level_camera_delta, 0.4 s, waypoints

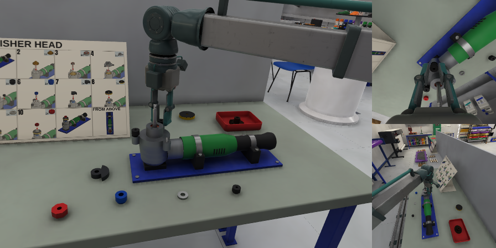R -45 279 606, 0 100 0, 89 0 -45, 23. Base. Camera 403, 3 44 90, 100 -7 0

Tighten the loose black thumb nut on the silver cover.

R500482500500376500500 B499500500
